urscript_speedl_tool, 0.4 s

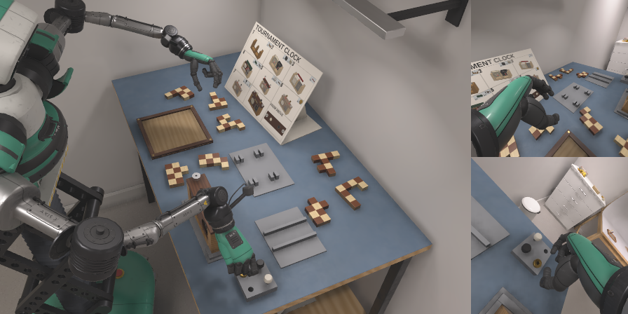R 15 1027 632, 0 100 -1, 60 0 -80, 19, tips 17 23 106, 17 71 108, 6 43 74, -10 40 66, -21 39 60. L -98 889 1264, 19 78 -60, -97 26 2, 41, tips 14 -19 125, 24 -75 126, 6 -74 125, -10 -40 66, -21 -39 59. Base. Camera 1096, 0 70 71, 100 0 0

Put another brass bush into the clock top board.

speedl(in_tool([0.000, 0.000, 0.006, 0.01, 0.00, 0.01]), a=5) # right
rq_move(203) # right
set_thumb([0.000, 0.000, 0.000]) # right
set_index([0.000, 0.000, 0.000]) # right
set_middle([0.000, 0.000, 0.000]) # right
set_ring([0.000, 0.000, 0.000]) # right
set_little([0.000, 0.000, 0.000]) # right
speedl(in_tool([0.000, 0.000, 0.000, 0.00, 0.00, 0.00]), a=5) # left
rq_move(146) # left
set_thumb([0.000, 0.000, 0.000]) # left
set_index([0.000, 0.000, 0.000]) # left
set_middle([0.000, 0.000, 0.000]) # left
set_ring([0.000, 0.000, 0.000]) # left
set_little([0.000, 0.000, 0.000]) # left
set_base([0.000, 0.000, 0.000])
